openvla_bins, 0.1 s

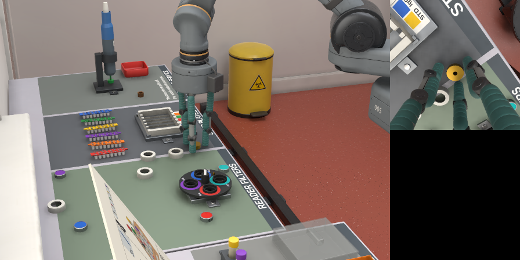R 0 27 1384, 1 90 43, 94 -15 29, 36. Camera 643, 0 -90 -43

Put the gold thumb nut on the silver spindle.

128 128 128 128 128 128 42
